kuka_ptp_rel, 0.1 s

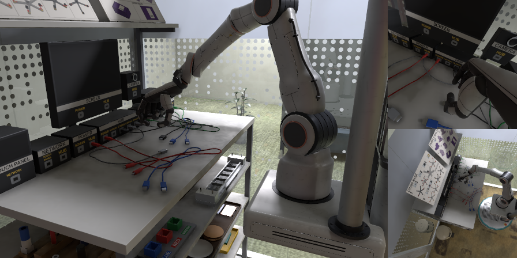R joints 29 17 106 39 48 -72, 640 -141 48, 1 30 -95, 100 3 1, 17, tips 24 40 154, 25 94 157, 9 62 106, -14 57 94, -31 56 85. Torso joints 442. Base. Camera 2 884 415, 39 -87 -30, -91 -41 -1

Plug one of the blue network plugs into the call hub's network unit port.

PTP_REL {A1 1.02, A2 1.72, A3 -2.20, A4 -2.04, A5 5.48, A6 -4.15}
GRIP(16.7)
